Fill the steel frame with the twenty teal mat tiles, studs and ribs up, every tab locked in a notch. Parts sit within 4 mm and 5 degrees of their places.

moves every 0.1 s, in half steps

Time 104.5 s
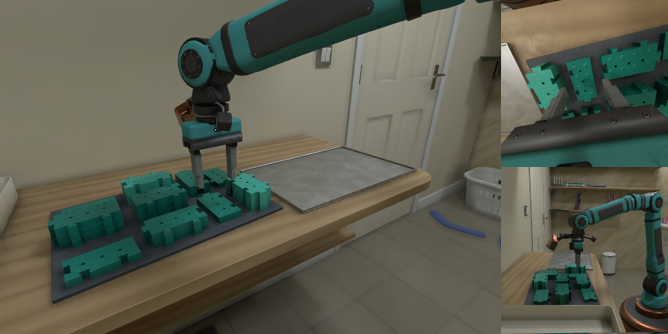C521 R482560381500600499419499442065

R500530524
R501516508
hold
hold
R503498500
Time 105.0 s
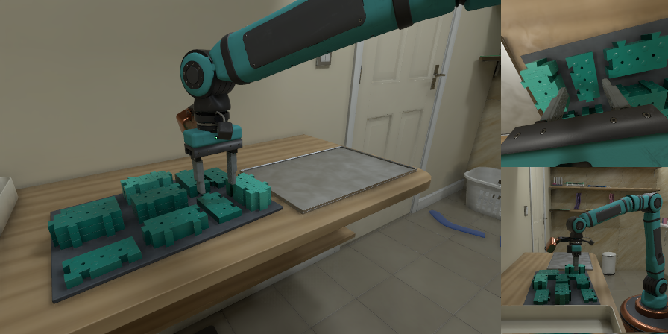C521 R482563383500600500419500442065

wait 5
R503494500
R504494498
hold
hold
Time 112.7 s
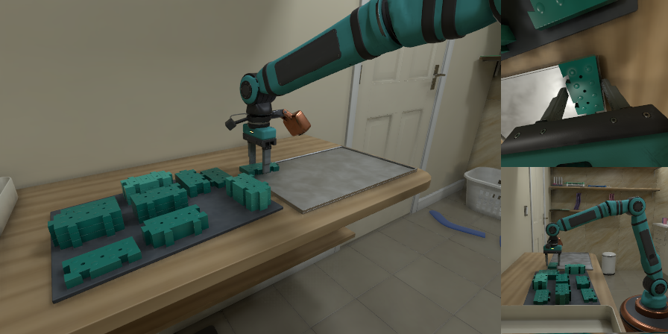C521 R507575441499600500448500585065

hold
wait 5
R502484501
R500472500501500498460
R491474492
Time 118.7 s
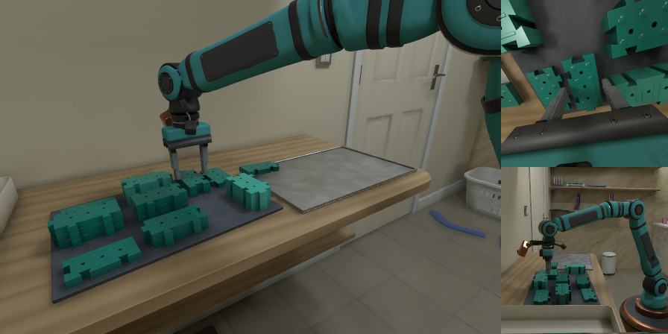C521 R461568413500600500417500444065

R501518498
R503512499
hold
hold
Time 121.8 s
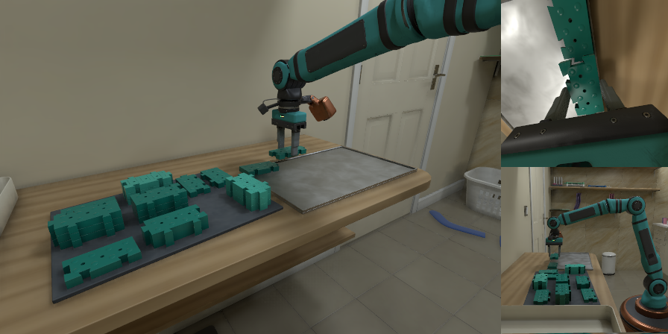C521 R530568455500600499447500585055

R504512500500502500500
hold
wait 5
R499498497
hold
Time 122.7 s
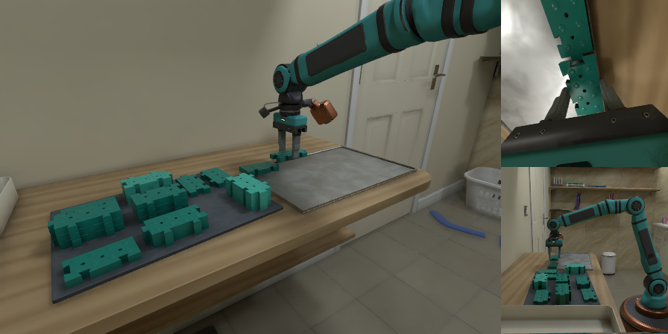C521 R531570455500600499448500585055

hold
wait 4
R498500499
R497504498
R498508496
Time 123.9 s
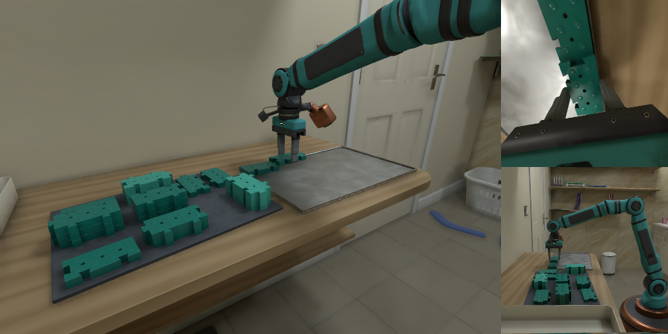C521 R530573455500600499448501585055

R501508498
R501508498
R501508498
R501508498
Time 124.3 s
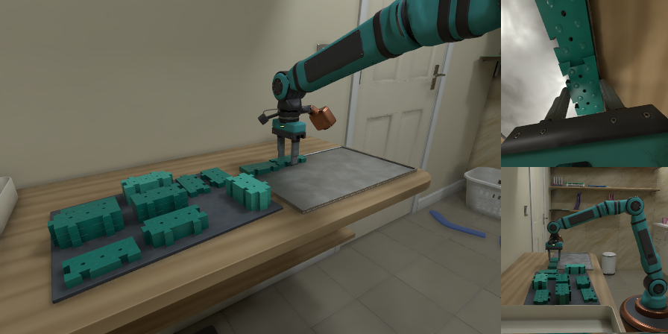C521 R530575455500600499448500585055

hold
R499502497
hold
R501498498
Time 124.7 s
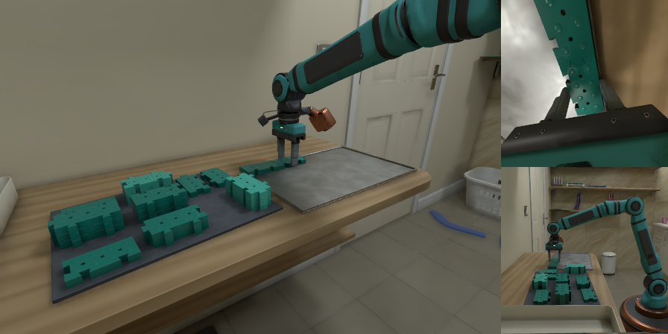C521 R530576455500600499448500585055

hold
hold
R500496500500500500510
hold
R501498498
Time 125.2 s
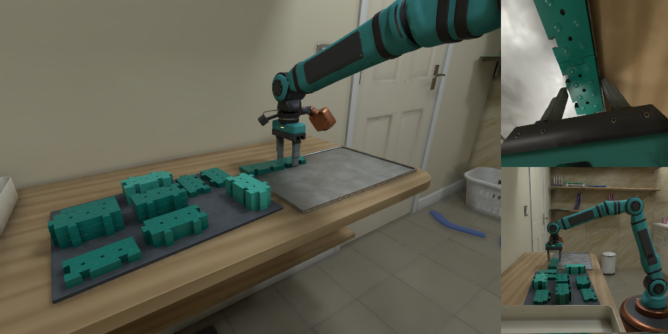C521 R530576455500600499448500585065

hold
hold
hold
R498484499
R495470497502498501500
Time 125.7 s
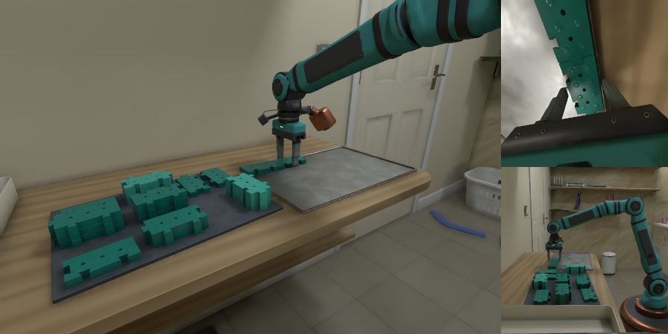C521 R530575455500600499448501585065

R484448488502490501500
R469436478500478500500
R441432462500460500500
R416442449500444500500
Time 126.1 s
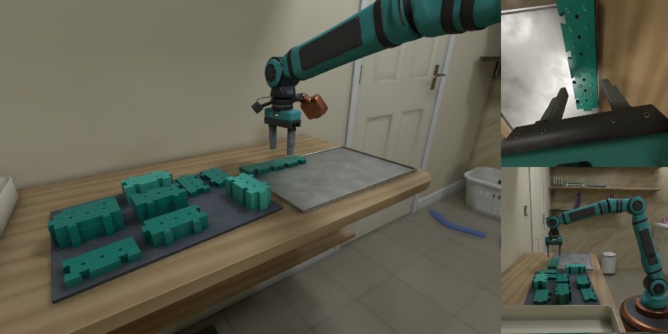C521 R522564451500600500434500575065

R398460436500432500500
R390480432500426500500
R386492430500424500500
R384496429501424502500
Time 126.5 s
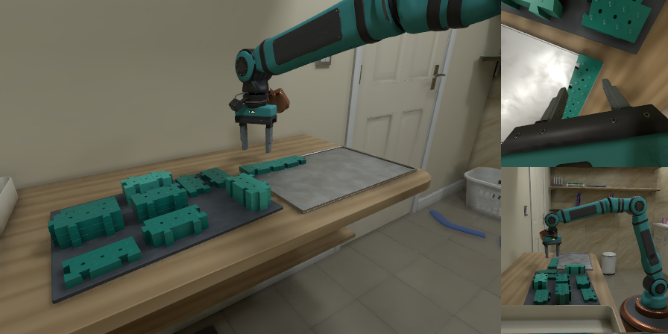C521 R502560438501600500407501537065

R385498428499424503500
R386498428499422503500
R386500429498422502500
R387498429500424502500
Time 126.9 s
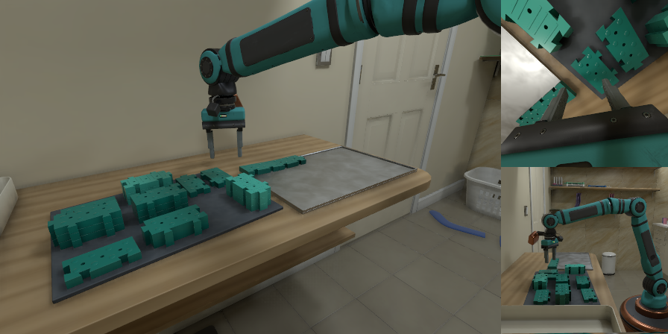C521 R481560425501600500401501488065

R392500433500428502500
R399502439500432502500
R421508451499446502500
R443512465499462502500
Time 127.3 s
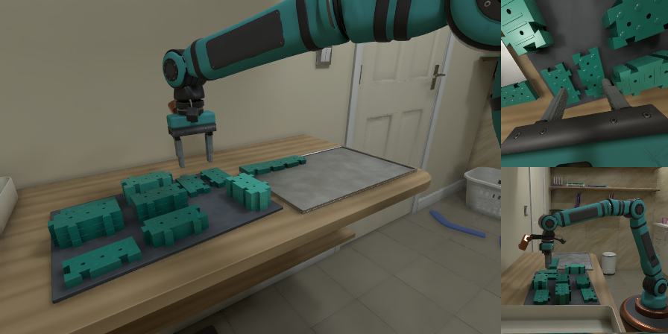C521 R463561415501600500414501450065

R471512482499480502500
R488510493
R499504497499498502500
hold
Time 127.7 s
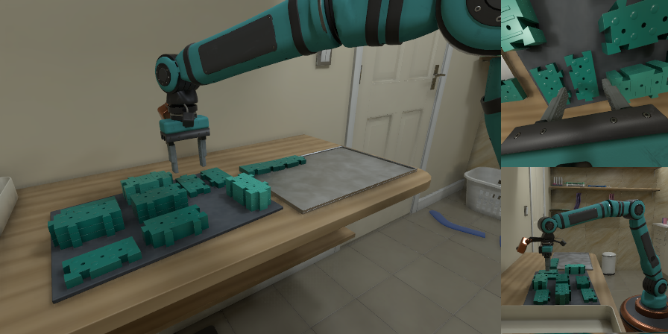C521 R461563413500600500417500444065

hold
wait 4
R505496503
hold
hold
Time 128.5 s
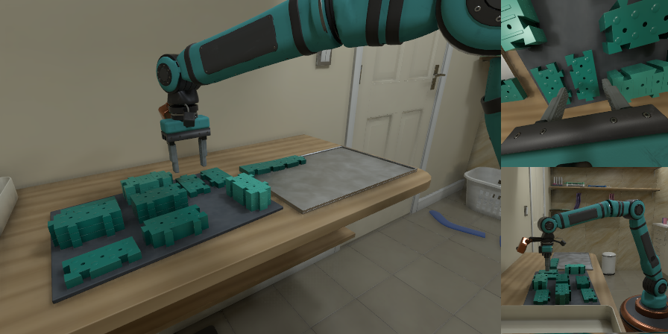C521 R461563414500600500417500444065

hold
hold
R503506499
R503514499
R503526499
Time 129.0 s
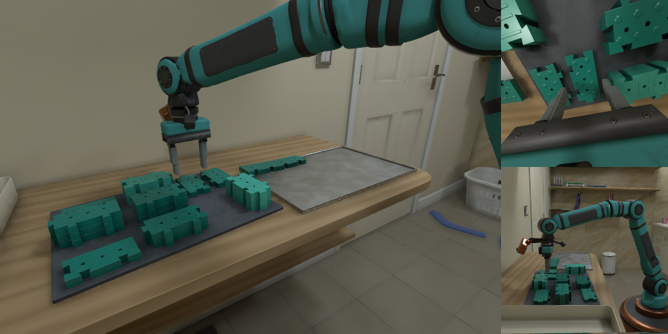C521 R461565414500600500417500444065

R503530502
R503534502
R503532499
R503530499
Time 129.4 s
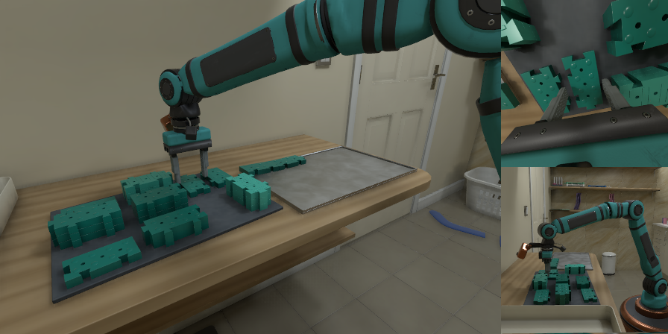C521 R461571414500600500417500444065

R503524499
R503518499
R501510498
R501504498
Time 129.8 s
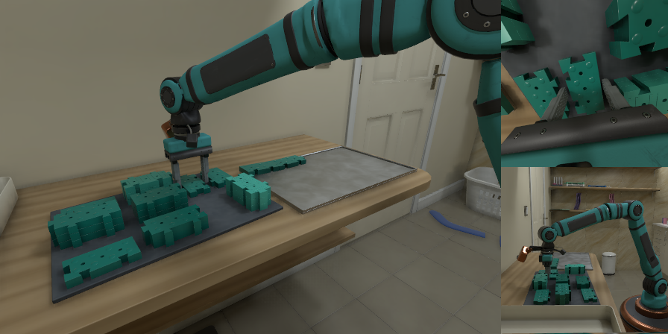C521 R461575414500600500417500444065

hold
R503498499500500500482
hold
hold
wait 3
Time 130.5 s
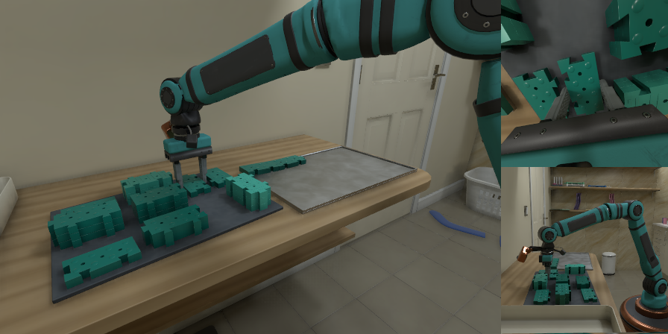C521 R461576414500600500417500444055

R503484499
R504468501
R508446503500504500500
R516432508500508500500
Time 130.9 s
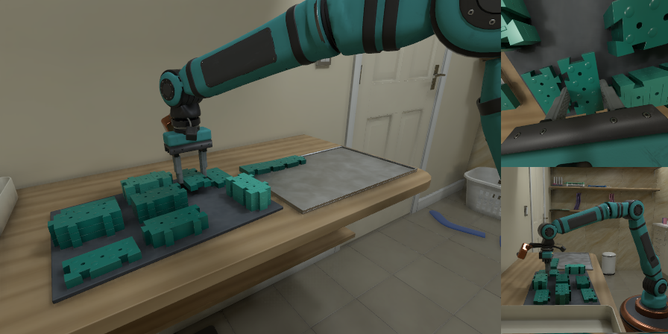C521 R462570414500600500416500446055

R541430522500520500500
R566436537500532500500
R595454556500546500500
R614472568500554500500
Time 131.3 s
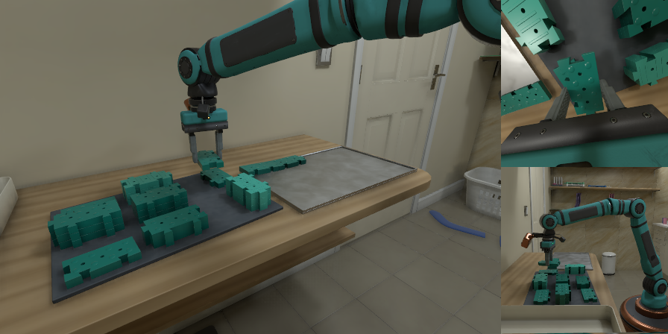C521 R474560422500600500406499466055

R625490574500560500500
R629494575501562498500
R631496575500562498500
R630498577502562498500
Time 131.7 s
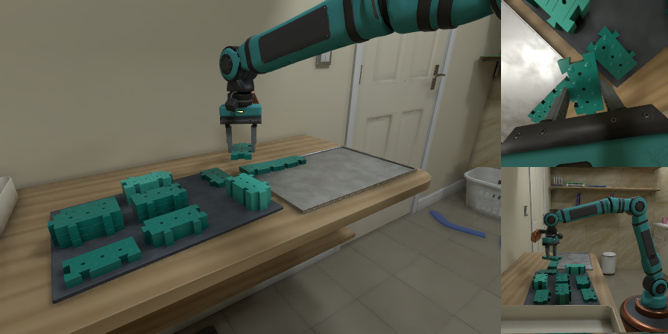C521 R494559434499600499400499499055

R629498577502562498500
R629500577502562498500
R629498575500562498500
R629498576499562498500
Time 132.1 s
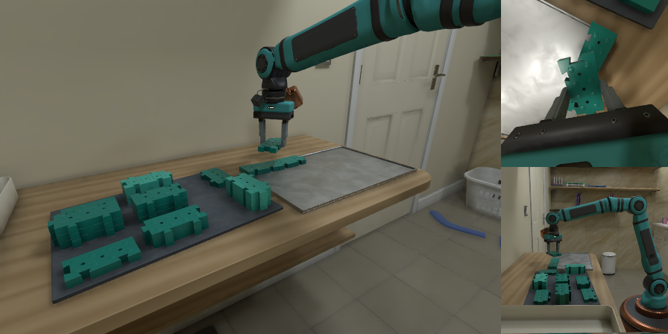C521 R521559450499600499410499543055

R629502577501562497500
R628508574501562497500
R623520572502560499500
R614530566502556499500
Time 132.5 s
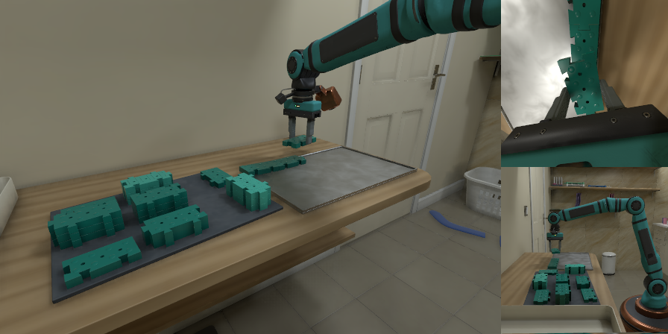C521 R543562463499600500433500574055

R591540554501544499500
R563540537500530497500
R533534519500516497500
R514526507
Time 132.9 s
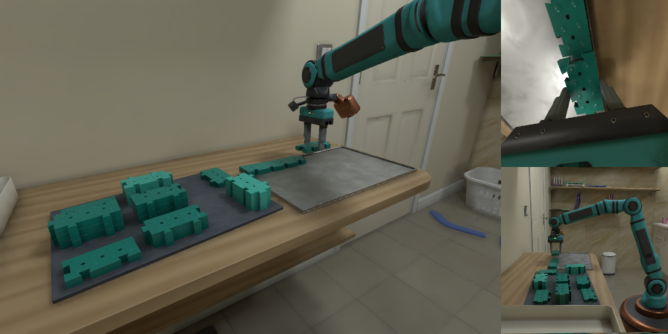C521 R554569470500600499448501585055

R504514500
hold
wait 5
R496496495
hold
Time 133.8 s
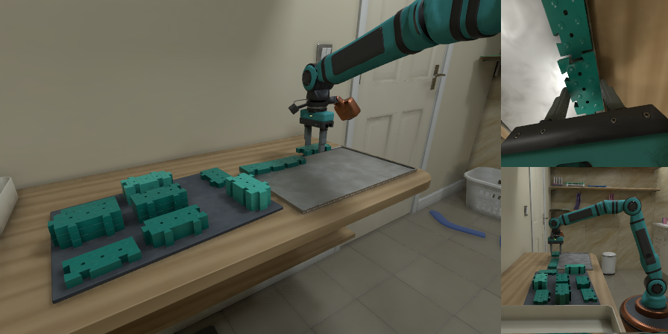C521 R555570470500600499448501585055

hold
hold
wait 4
R501500498
R501504498502502501500
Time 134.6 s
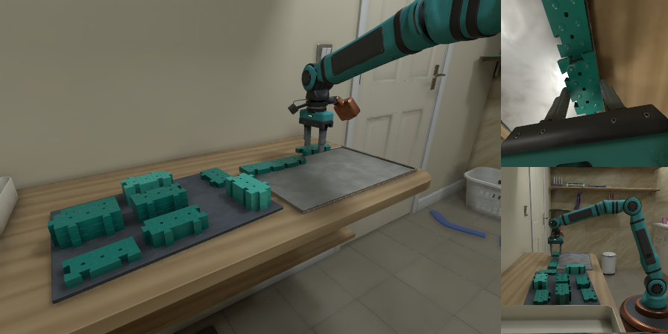C521 R554570470500600500448500585055

R501508498
R501508498
R501508498
R501508498
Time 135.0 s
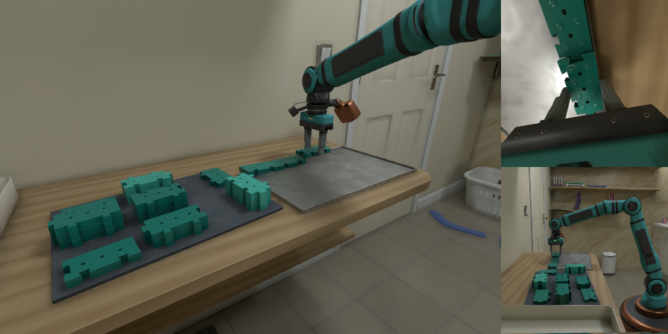C521 R554572470500600500449500586055

R499508497
R499508497
R499508497
R501508498
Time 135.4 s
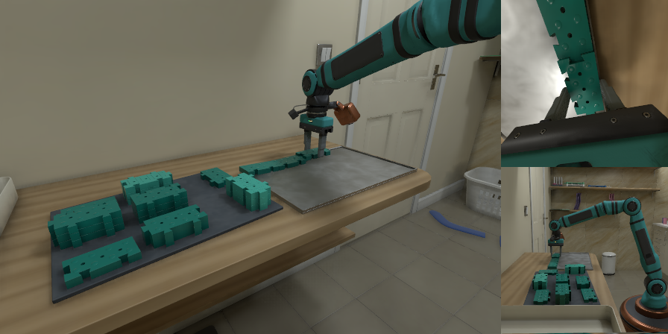C521 R554575470500600500449500586055

R501508498
R499506497
hold
hold
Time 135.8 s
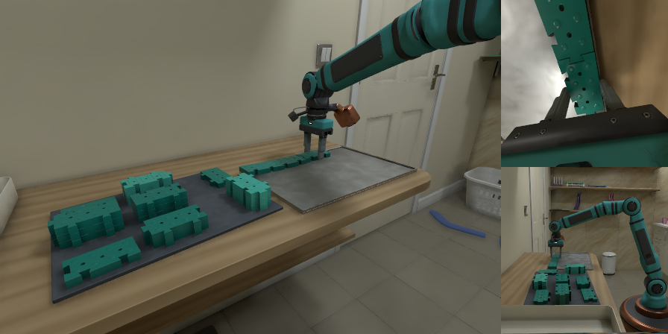C521 R554576470500600500449500586055

hold
R501496498500500500510
hold
hold
hold
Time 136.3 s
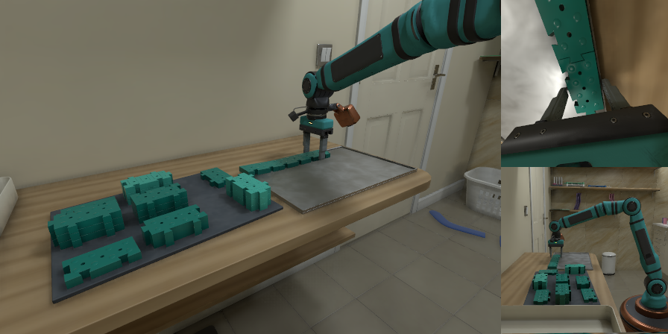C521 R555576470500600500449500586065

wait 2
R499484497
R496468495
R485448482
R472438465
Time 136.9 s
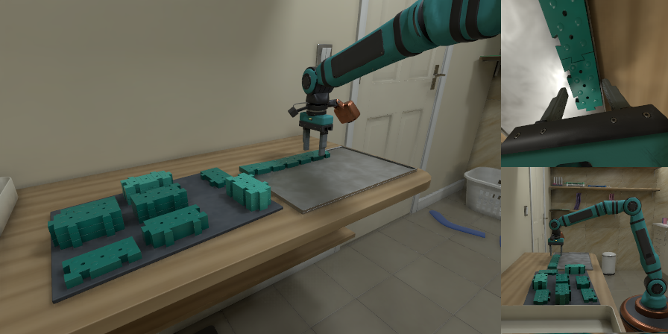C521 R554571469500600500449500586065

R448434439500498500500
R427440416
R409458399500496500500
R403478390
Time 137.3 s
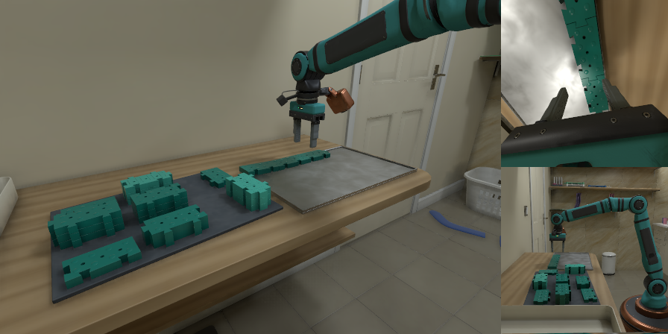C521 R542561456500600500448500585065

R401492385
R400498384499498502500
R400500384499496502500
R400498385
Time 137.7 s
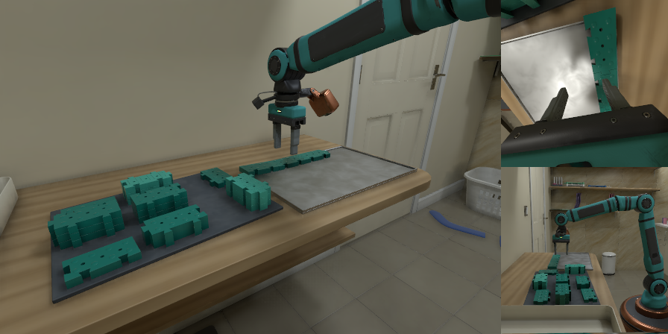C521 R524560435500600501446500584065

R400498385500496500500
R398498385
R399500384497496501500
R401500385
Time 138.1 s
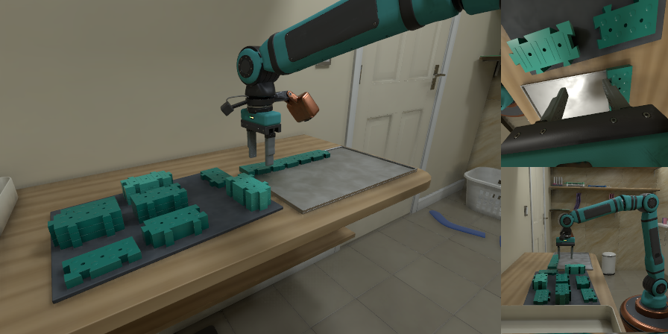C521 R507560417501600501445499583065

R400500386
R401498386499496502500
R399498384
R400498384499496502500
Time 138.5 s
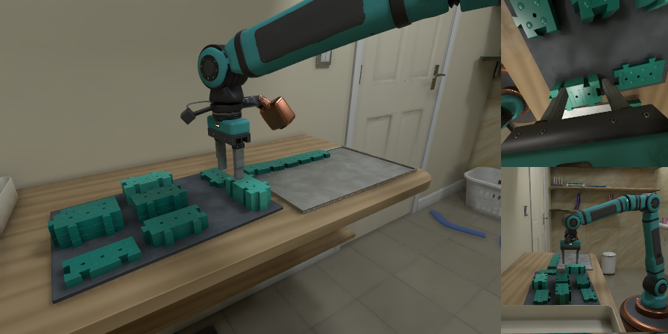C521 R489560396501600501443500582065

R401498386
R401498387499498502500
R401500387499496502500
R400498385
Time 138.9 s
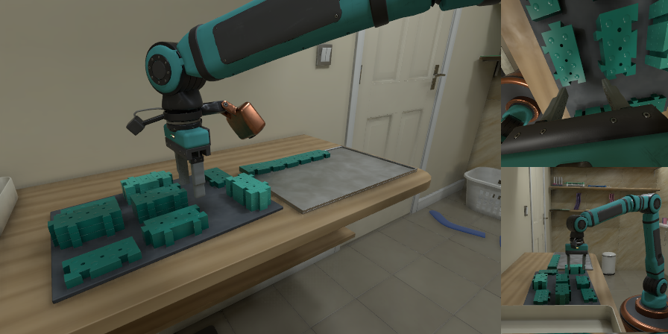C521 R470560375500600501442500581065

R400500385
R402500387497496500500
R405508392
R412516401
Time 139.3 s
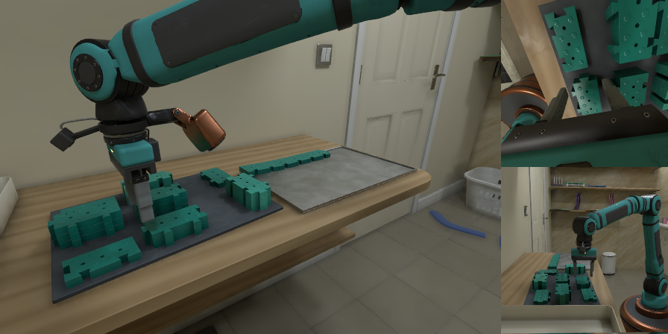C521 R450561352501600500440500580065

R430524420499498502500
R452528441
R474526468
R490520487
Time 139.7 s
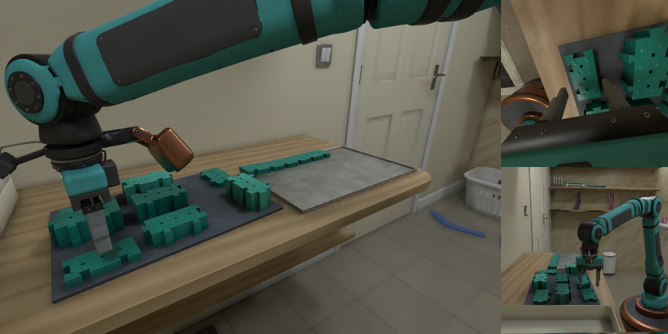C521 R439566340501600500439500580065

R498510496
hold
hold
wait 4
R505496504
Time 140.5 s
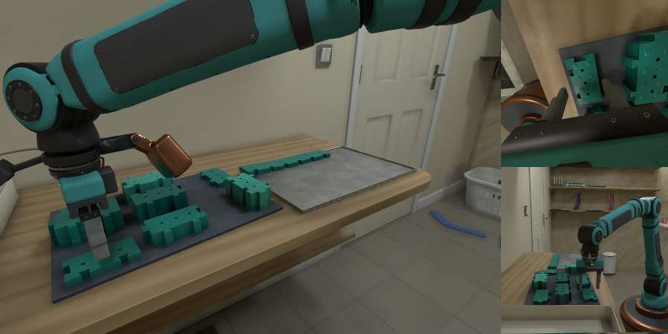C521 R439567340500600500439500579065

hold
hold
hold
hold
R503506500
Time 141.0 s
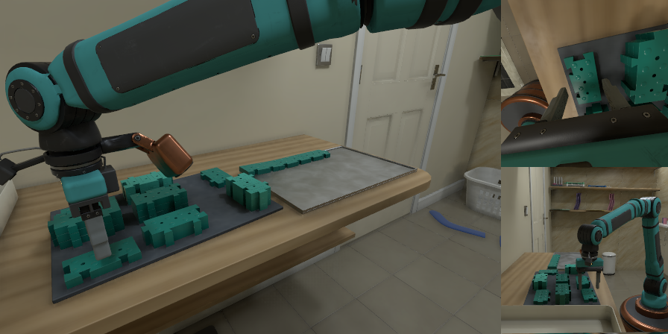C521 R439567340500600500439500579065

R503514500
R504522501
R503526502
R502526501
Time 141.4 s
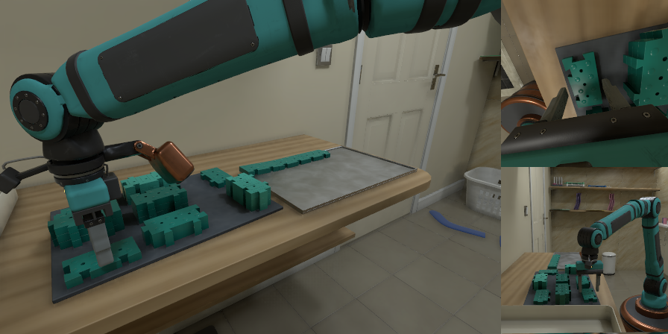C521 R439571340500600500439500579065

R502524501
R503516500
R503510500
hold
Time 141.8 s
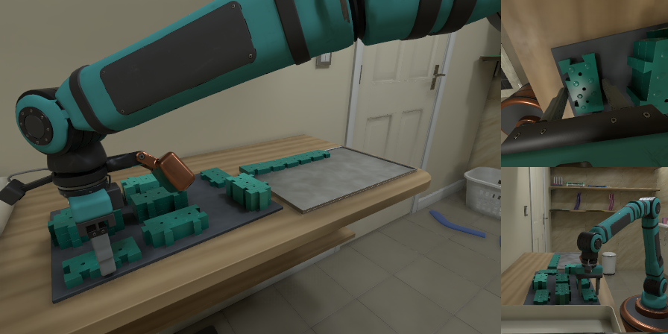C521 R439575341500600500439500579065

hold
R503498500
R503498500500500500482
hold
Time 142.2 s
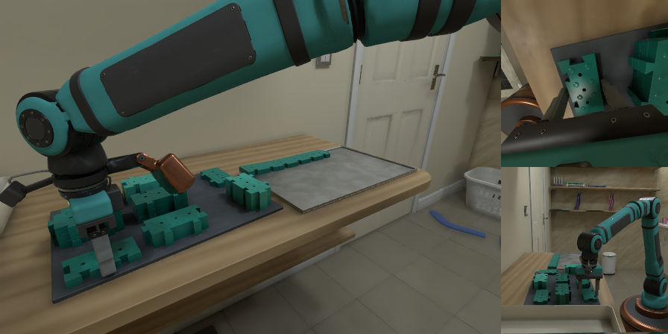C521 R439576341500600500439500579061

hold
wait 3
R503484500500500500490
R503468500
R503446500
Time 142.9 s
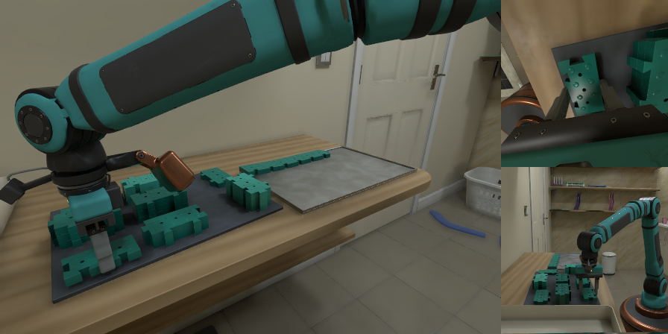C521 R439574341500600500439500579055

R506434502
R515430514
R533436530
R556452555
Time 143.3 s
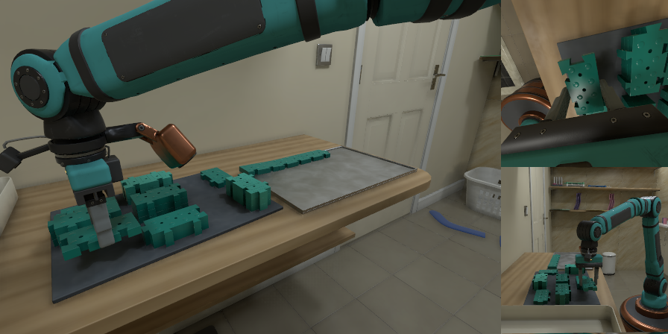C521 R441562343500600500439500579055

R579472578500502500500
R594488594
R602494603500504500500
R605496607
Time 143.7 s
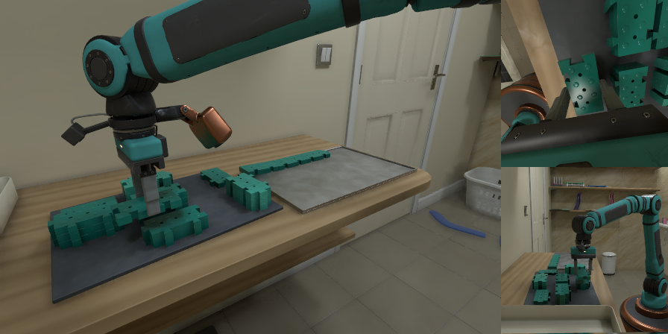C521 R455559356500600499440501580055

R605496607
R606498606503502500500
R607498607
R606496608503504500500
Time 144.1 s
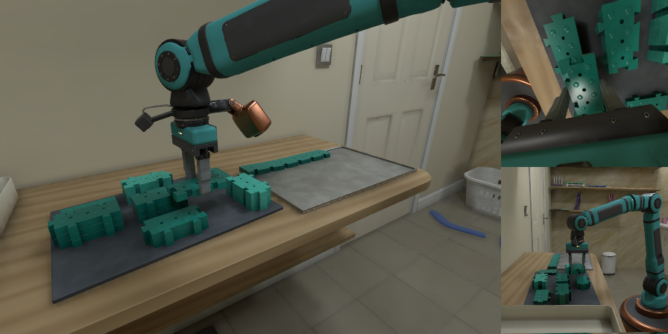C521 R476559378499600499441500581055

R607496608
R606496606
R608498607501502498500
R607498608
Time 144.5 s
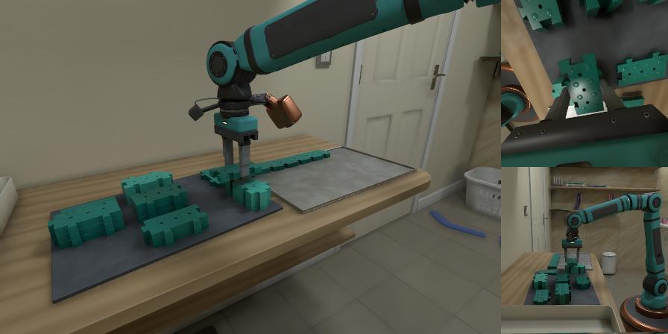C521 R492559396499600499442500582055

R606498610501504498500
R606498609
R607498609
R606498607503502499500
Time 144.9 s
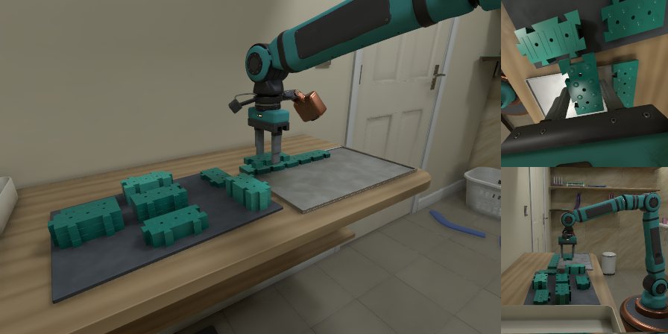C521 R514559418499600499444500583055

R606498607
R605498608501504498500
R606498608
R605498609
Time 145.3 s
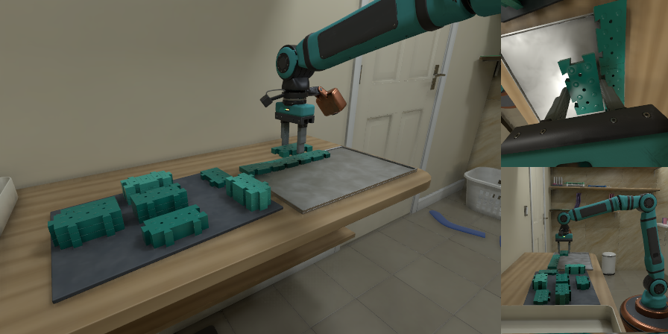C521 R531559435499600499445500584055

R606496608503502499500
R606498608
R604498607503504499500
R605502607
